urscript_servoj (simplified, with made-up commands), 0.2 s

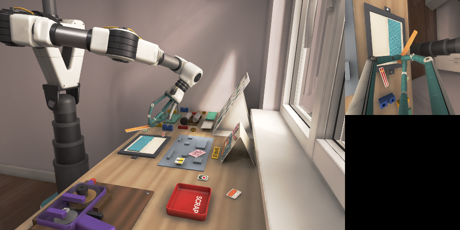R joints 85 -11 -103 68 114 -108 -78, 401 97 77, -52 -43 -74, -84 42 34, 0, tips 0 -10 198, 2 -1 195, -2 8 197. Torso joints 333. Base. Camera 871 -794 395, -36 89 -27, 93 38 -1
servoj([1.4800, -0.1930, -1.8044, 1.1907, 1.9935, -1.8863, -1.3670])
rq_move(254)
set_thumb([0.000, -0.010, 0.198])
set_index([0.002, -0.001, 0.195])
set_middle([-0.002, 0.008, 0.197])
set_torso([0.333])
set_base([0.000, 0.000, 0.0000])

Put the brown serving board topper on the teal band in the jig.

servoj([1.5283, -0.2655, -1.9194, 1.3723, 1.8935, -1.8790, -1.5810])
rq_move(255)
set_thumb([0.000, -0.005, 0.197])
set_index([0.001, 0.000, 0.196])
set_middle([-0.001, 0.000, 0.196])
set_base([0.000, 0.000, 0.0002])
